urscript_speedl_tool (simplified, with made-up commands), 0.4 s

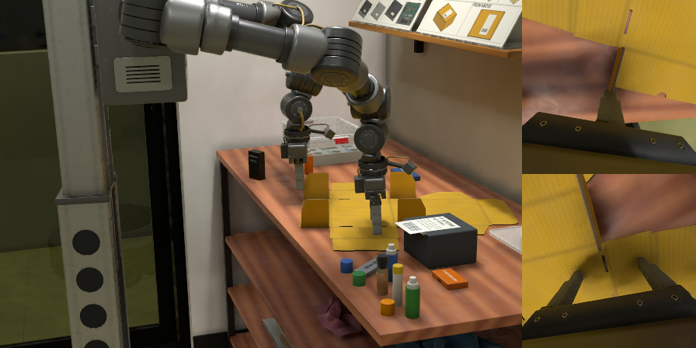R 250 611 1781, 5 100 0, -8 0 -100, 99. L 83 584 2021, 3 100 0, -8 0 -100, 0. Base. Camera 1406, -1 26 96, 100 3 0

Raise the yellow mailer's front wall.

right: speedl(in_tool([0.000, 0.000, 0.000, 0.00, 0.00, 0.00]), a=5)
right: rq_move(24)
left: speedl(in_tool([0.054, -0.001, -0.072, 0.00, 0.00, 0.00]), a=5)
left: rq_move(255)
set_base([0.000, 0.000, 0.000])
